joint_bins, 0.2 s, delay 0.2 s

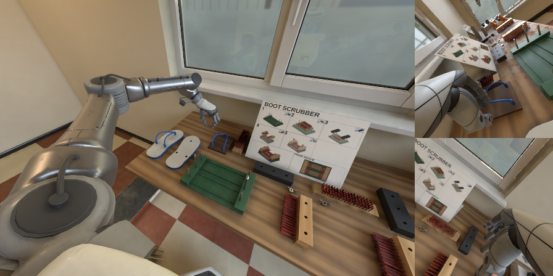R joints 17 110 -6 131 84 -58 50, 521 -428 299, 0 0 -100, 100 0 0, 104, tips 9 -10 133, 25 112 135, 7 113 135, -11 113 131. L joints 72 69 -72 77 129 -61 -64, 699 360 119, 4 -4 -100, -26 96 -5, 22, tips 15 -31 134, 26 -70 135, 7 -70 135, -11 -43 71. Torso joints 569. Base. Head 30 40. Camera 128 42 578, 66 38 -65, 50 -87 0

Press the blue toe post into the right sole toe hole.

128 129 128 128 128 129 128 255 128 128 128 128 128 128 128 128 128 128 128 128 133 110 126 112 120 130 141 54 128 128 128 128 128 128 128 128 128 128 128 128 128 128 128 128 128 128
